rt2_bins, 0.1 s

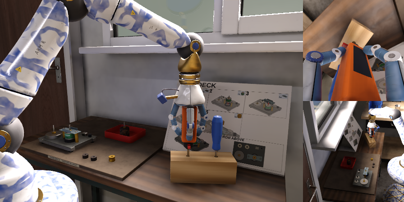R 528 -121 145, 1 0 -100, 68 73 0, 41, tips 0 -26 146, 26 16 146, -26 12 146. Base. Camera 45 -561 377, 60 77 -20, 79 -62 -1

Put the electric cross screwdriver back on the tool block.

0 128 128 128 128 128 128 198 128 118 132 139 134 133 117 134 134 128 128 128
